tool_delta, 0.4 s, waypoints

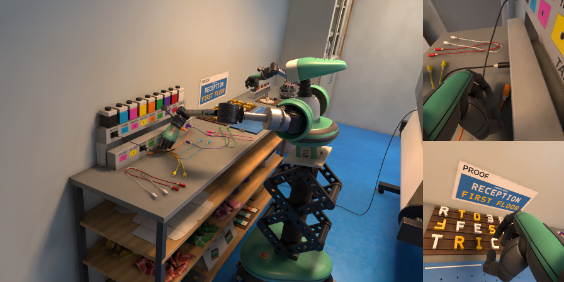R 297 528 2162, -26 96 2, -58 -17 79, 12, tips 17 28 107, 17 66 108, 6 43 75, -10 41 66, -22 39 60. L -206 729 1579, -45 89 5, 11 0 99, 10, tips 18 -29 106, 18 -65 107, 6 -44 73, -10 -40 65, -21 -39 59. Base. Camera 756, 4 39 92, 100 -9 0

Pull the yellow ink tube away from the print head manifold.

R500500500t500500500i500501500m500500499r500499500l500500500 L494505529500500500498t500500501i499499500m500500501r500499501l500500501 B500500500
